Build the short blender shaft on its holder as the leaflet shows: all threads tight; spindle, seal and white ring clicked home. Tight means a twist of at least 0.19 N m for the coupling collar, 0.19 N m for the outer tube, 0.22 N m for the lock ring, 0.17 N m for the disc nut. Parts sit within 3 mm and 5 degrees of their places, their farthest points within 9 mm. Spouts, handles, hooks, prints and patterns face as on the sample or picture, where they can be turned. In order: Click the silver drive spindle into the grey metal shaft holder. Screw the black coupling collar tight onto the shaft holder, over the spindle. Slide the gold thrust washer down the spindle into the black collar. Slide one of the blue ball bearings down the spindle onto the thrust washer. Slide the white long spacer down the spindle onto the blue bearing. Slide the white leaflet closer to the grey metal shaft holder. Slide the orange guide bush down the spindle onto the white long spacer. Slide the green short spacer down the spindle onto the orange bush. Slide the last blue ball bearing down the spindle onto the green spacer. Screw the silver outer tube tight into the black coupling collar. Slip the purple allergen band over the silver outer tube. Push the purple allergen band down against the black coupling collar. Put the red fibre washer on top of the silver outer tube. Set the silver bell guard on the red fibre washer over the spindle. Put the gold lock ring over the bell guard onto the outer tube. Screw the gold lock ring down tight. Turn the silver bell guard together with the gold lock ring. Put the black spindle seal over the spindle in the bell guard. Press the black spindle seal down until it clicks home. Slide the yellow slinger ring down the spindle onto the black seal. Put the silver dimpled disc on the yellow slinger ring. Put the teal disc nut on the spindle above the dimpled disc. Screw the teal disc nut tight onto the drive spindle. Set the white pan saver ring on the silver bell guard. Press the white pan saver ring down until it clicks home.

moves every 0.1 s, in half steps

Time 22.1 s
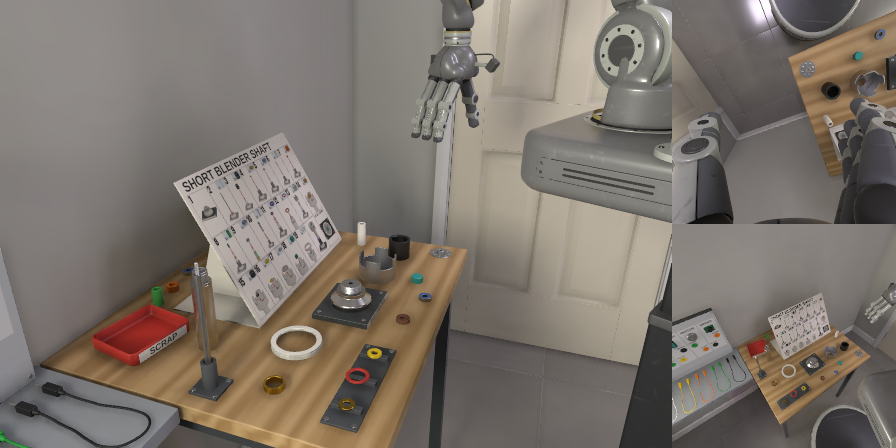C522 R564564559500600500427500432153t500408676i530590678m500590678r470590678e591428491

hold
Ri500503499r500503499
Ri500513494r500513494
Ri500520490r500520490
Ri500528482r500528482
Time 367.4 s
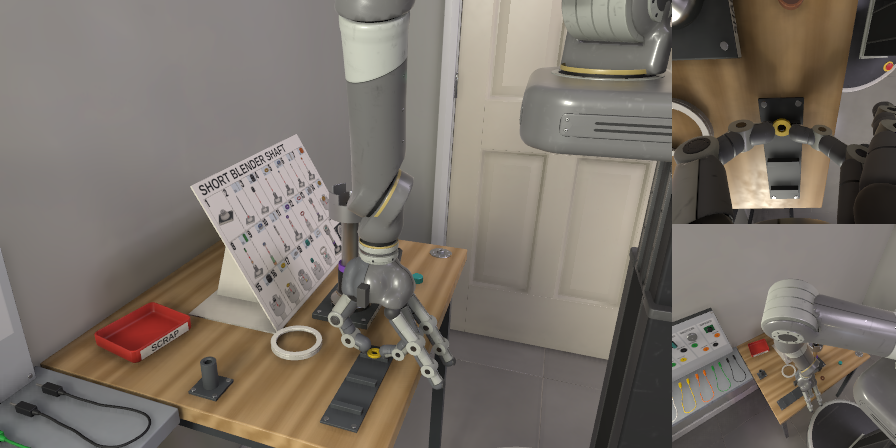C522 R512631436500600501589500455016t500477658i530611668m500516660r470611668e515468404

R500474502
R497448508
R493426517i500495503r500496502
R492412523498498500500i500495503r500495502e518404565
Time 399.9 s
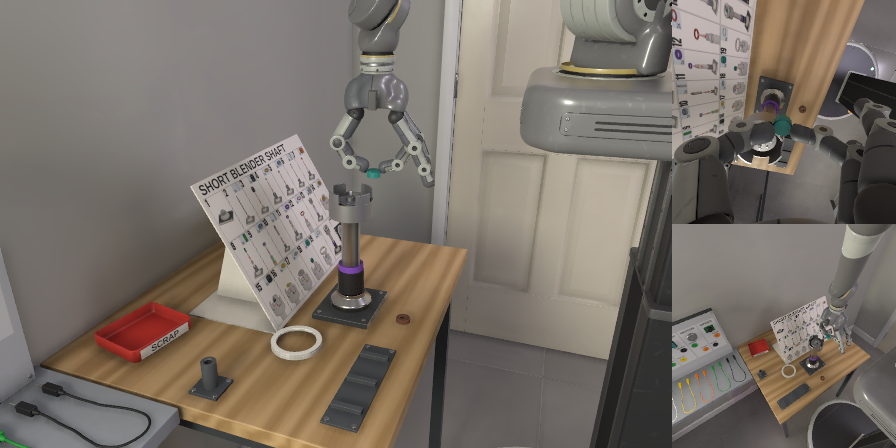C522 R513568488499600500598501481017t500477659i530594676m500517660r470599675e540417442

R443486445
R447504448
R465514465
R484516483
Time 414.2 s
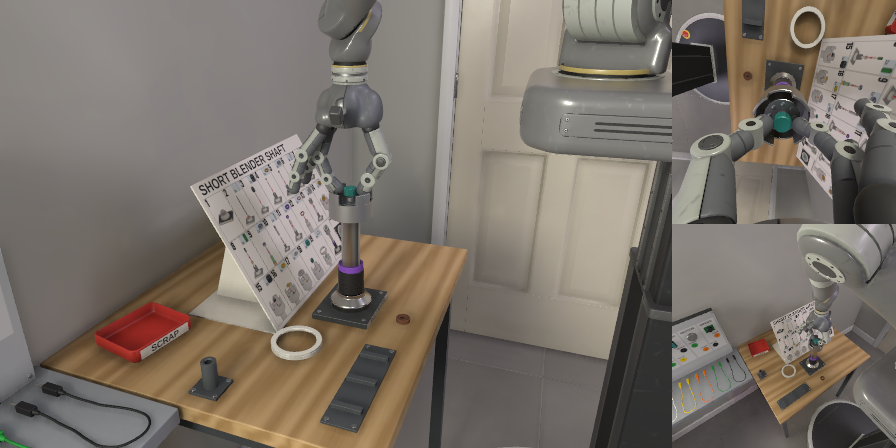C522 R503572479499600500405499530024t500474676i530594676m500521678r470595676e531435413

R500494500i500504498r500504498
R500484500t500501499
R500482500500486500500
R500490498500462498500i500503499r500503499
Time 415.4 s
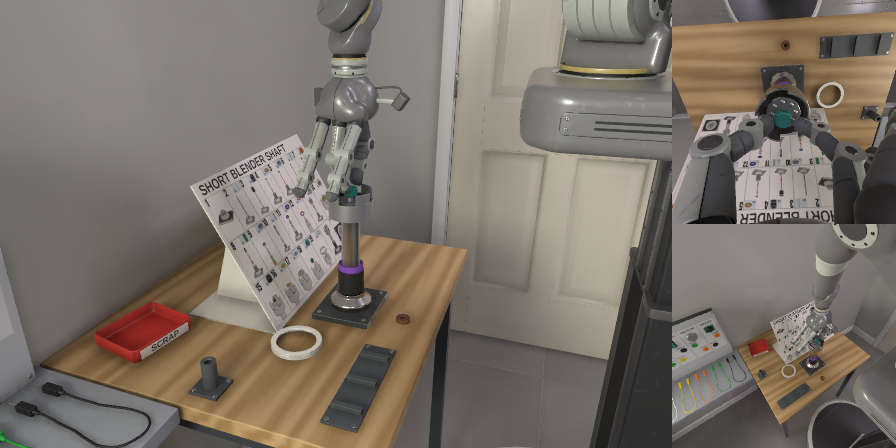C522 R503569478500600500461500408025t500475675i530624658m500523678r470620661e535427421

R502500500500400500500i500501499
R502500500500400500500r500505496
R502500502500402502500r500502498
R502498502500400502500
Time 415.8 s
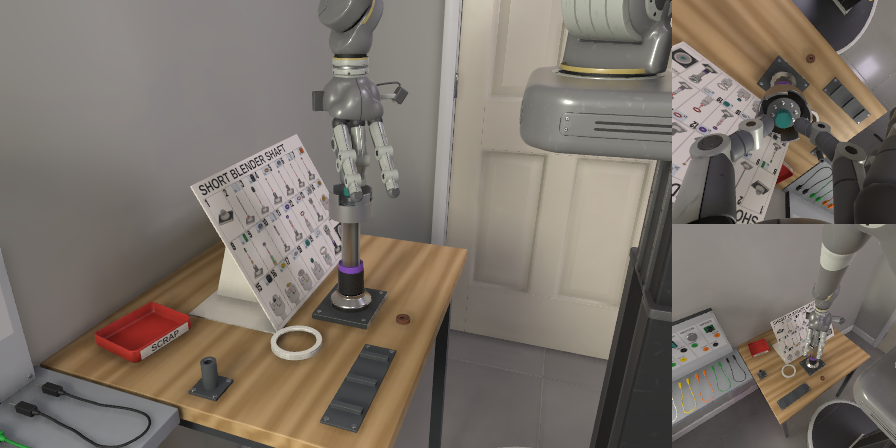C522 R503569478500600500537500407025t500475675i530624657m500523678r470624658e537423427

R502498502502396500500
R500500500502394500500r500502498
R500500500500396500500
R500498502500396500500
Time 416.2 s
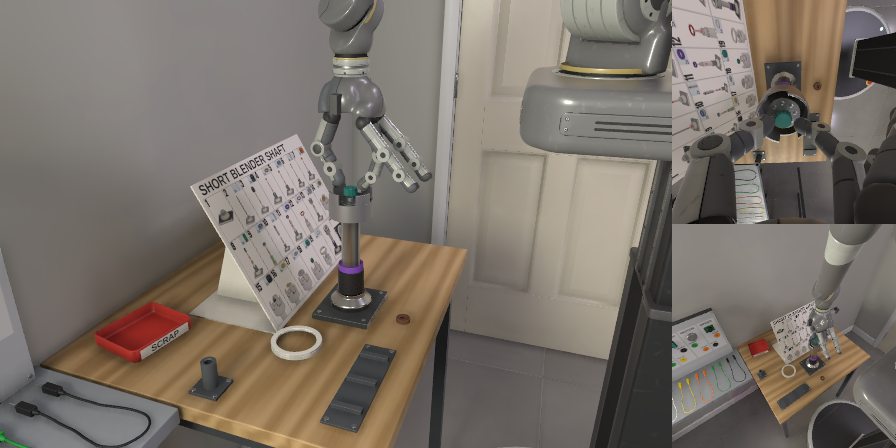C522 R503569479500600500593500463025t500475675i530625657m500523678r470623659e539419433

R500498502500396500500
R500500500500396500500
R500500502500394500500
R500500502500394500500
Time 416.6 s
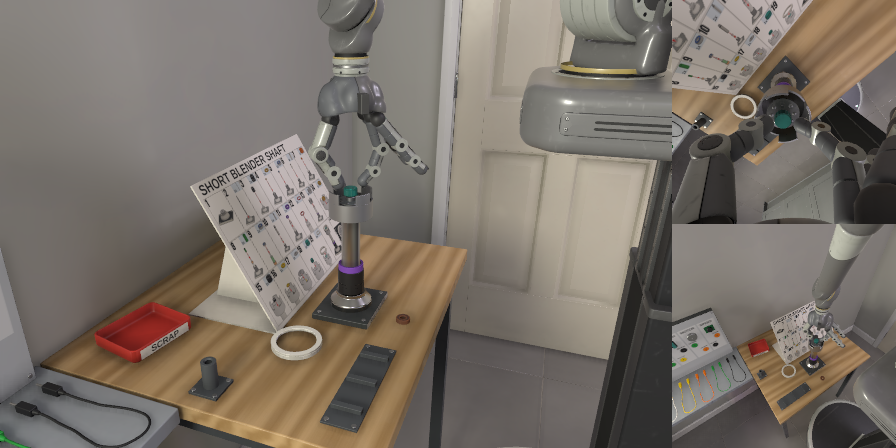C522 R503569479500600500591500542025t500475675i530625657m500523678r470623659e541417441

R500500502500398500500
R500498500500412500500
R498498500500432500500
R500508500500462500500
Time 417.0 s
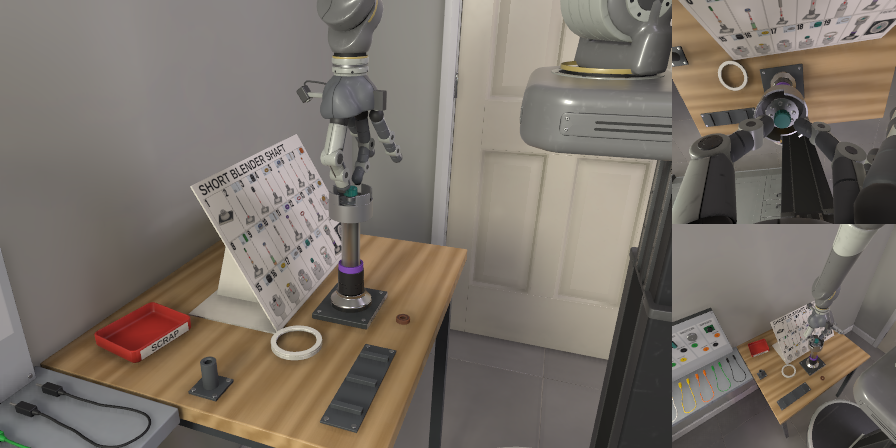C522 R503569479500600500550500586025t500475675i530625657m500523678r470623659e543415447

R500518500500488500500t500501500m500498500r500502498
R500516500t500504500m500495500
hold
R502500500t500499500m500495500
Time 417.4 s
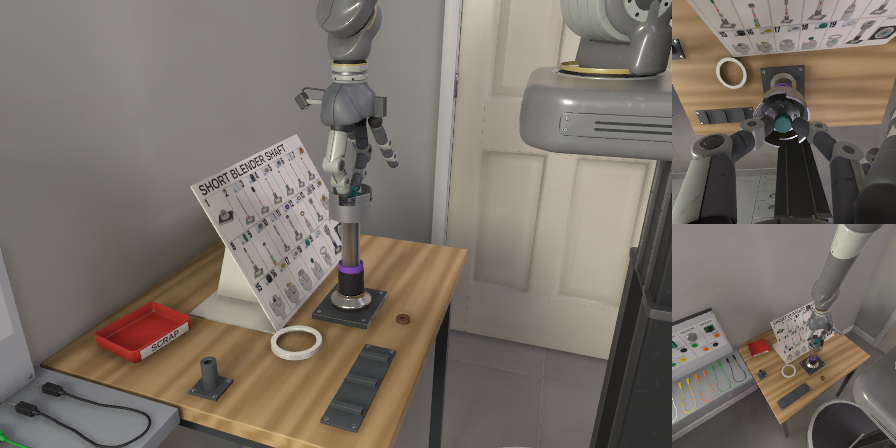C522 R503572479500600500549500587021t500476676i530625657m500520678r470622660e541416448

Rt500501500m500497499
Rt500505498i500496504m500491496r500500499
Rt500510496i500493506m500486494r500496503
Rt500511496i500493506m500485494r500493506
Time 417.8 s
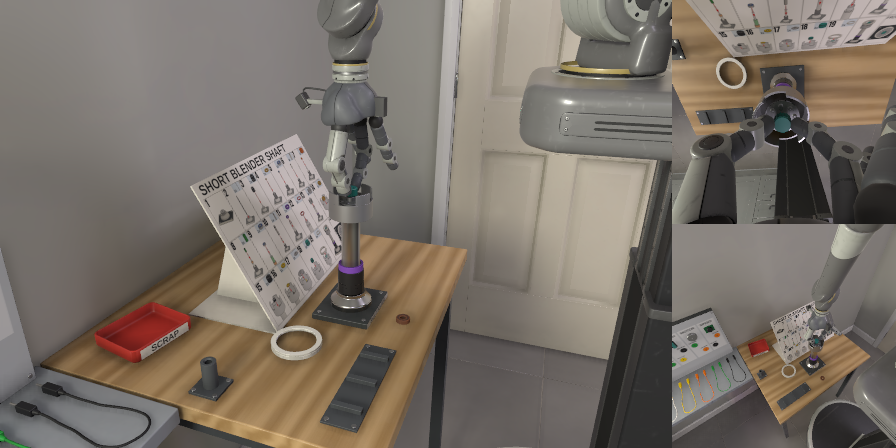C522 R503572479500600500549500587019t500476675i530620661m500518678r470616664e541416448

Rt500511497i500492506r500493505
Ri500492506r500495503
Ri500492506r500496503
Ri500492505r500493504
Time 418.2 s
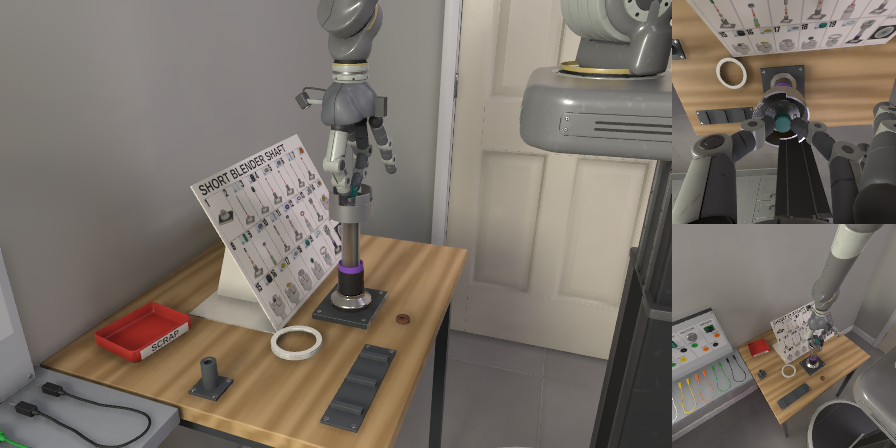C522 R503572479500600500549500587018t500477675i530611668m500518678r470610668e541416448

Ri500492505r500493504
Ri500492505r500496502
R500500500500520500500i500492505r500495502
R500500500500546500500r500495503
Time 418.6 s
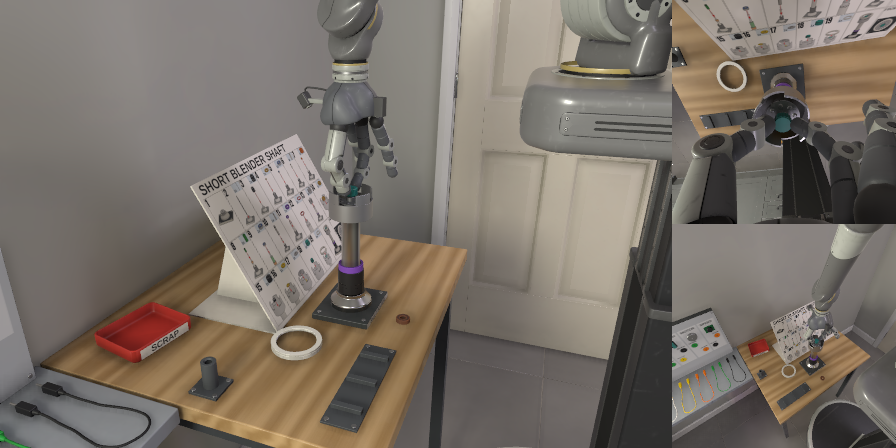C522 R503571479500600500558500581018t500477675i530602674m500518678r470602673e541416448

R502502500500574500500i500497501r500494503
R502502500500596500500i500499500r500494503
R502502500500606500500i500499500r500497501
R500502498500608500500i500497501r500497501
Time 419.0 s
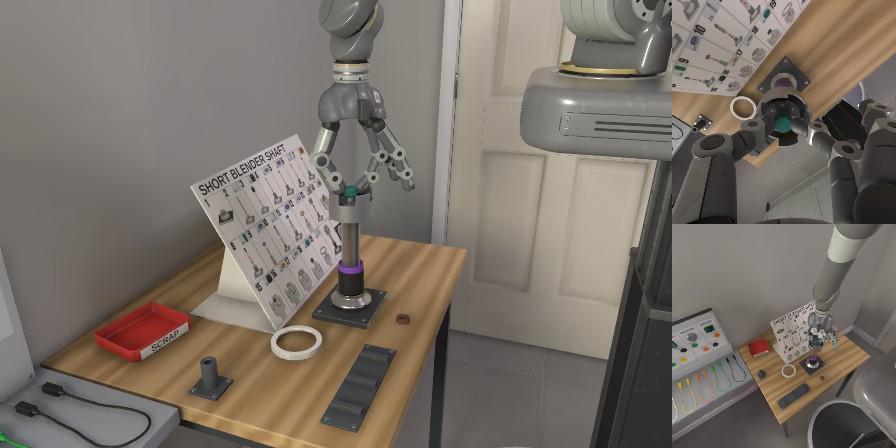C522 R503572479499600500598501521018t500477675i530599675m500518678r470597676e539418441

R500500498500608500500
R500502498500608498500i500496501r500498501
R500502500500608498500
R498502500500606500500
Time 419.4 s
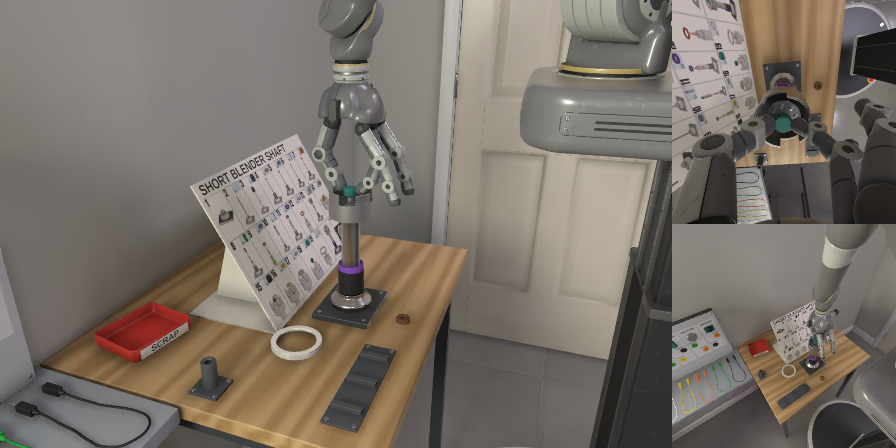C522 R503572478500600500581500442018t500477675i530594676m500519678r470595676e537421433

R498502500500604500500
R500502500500602500500
R498502500500600500500e491520463
R498502500500600500500
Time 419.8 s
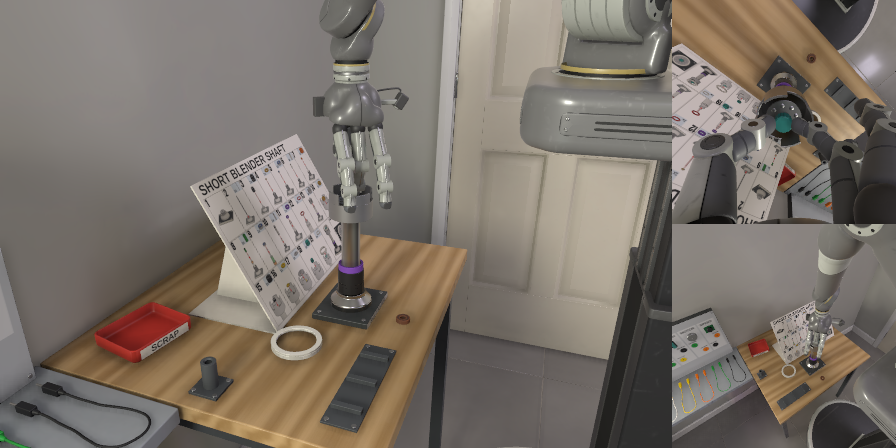C522 R503572478499600500516500401018t500477675i530594676m500519678r470594677e535425426

R498502500500600500500
R498502500500598500500
R498502502498598500500
R498502502498598500500
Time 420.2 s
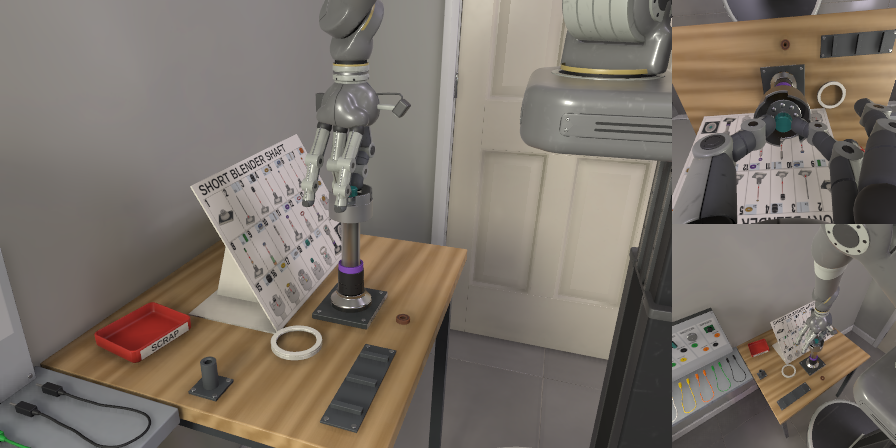C522 R503572478499600500443500418018t500477675i530594676m500519678r470594677e533429420

R498502502500598500500
R498502502500598500500
R498502502500598500500
R498502504498600500500
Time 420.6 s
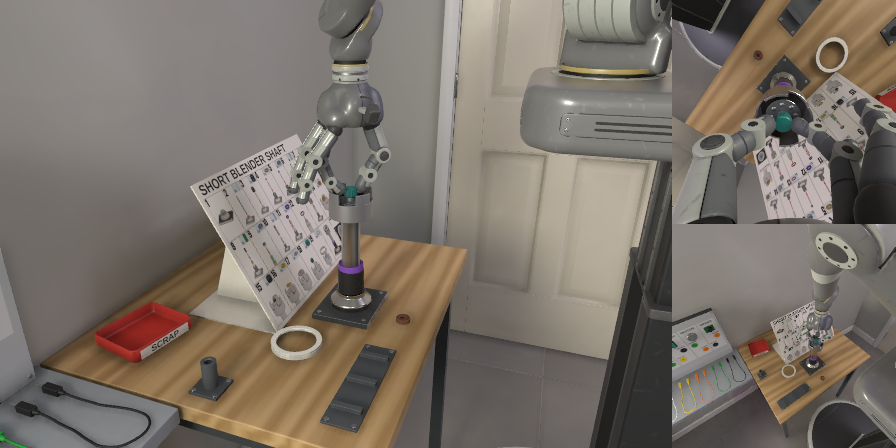C522 R503572478500600500402500479018t500477675i530594676m500519678r470594677e532431416

R498502504498600500500e488526473
R498502504500588500500e487534463
R498502502500572500500
R500502502500546500500
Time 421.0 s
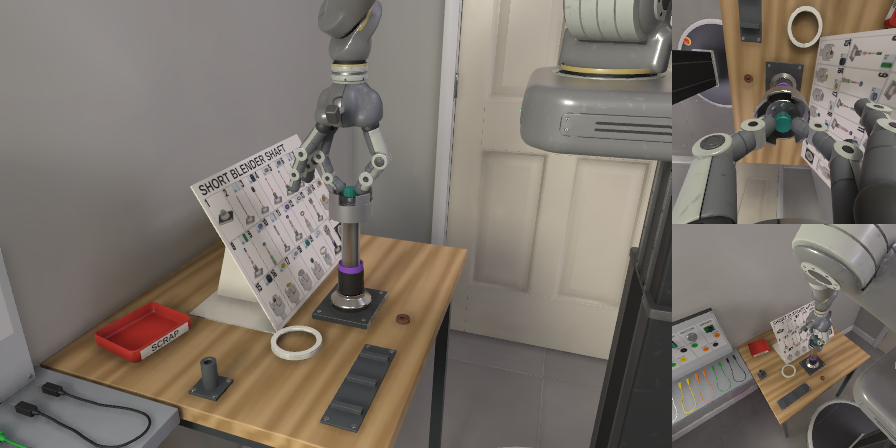C522 R503572478500600500408500540018t500477675i530594676m500519678r470594677e530436411

R500502504500518500500
hold
hold
Rt500509497m500486495
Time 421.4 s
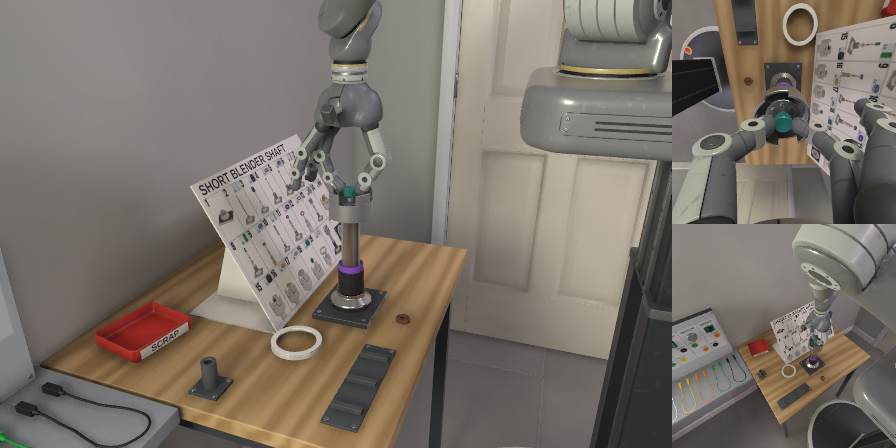C522 R503572479500600500410500543018t500477675i530594676m500519678r470594677e530437410

Rt500504499m500493498
Rt500499500m500501500
R500500502t500498500m500502500
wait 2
Ri500502499m500501500r500502499
R500494500
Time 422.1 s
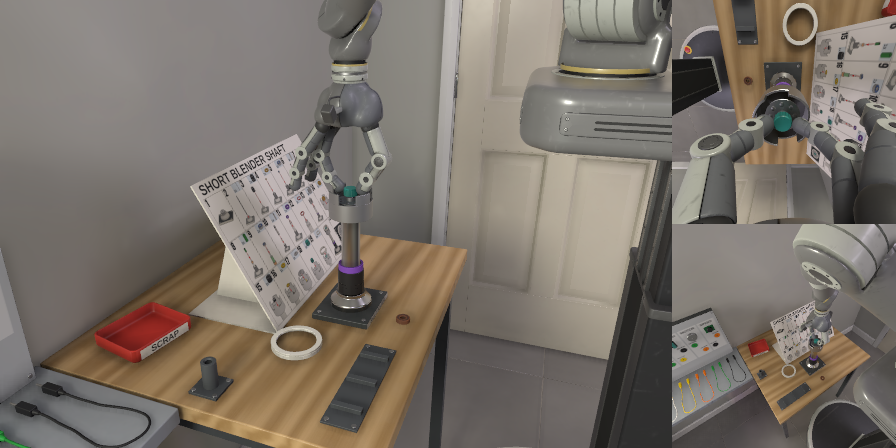C522 R503572479500600500410500543023t500475676i530595676m500521678r470594677e530436411

R500486500m500501500
R500486500500484500500
R500494500500460500500i500512494m500501500r500513493
R500500500500436500500i500519489r500517491
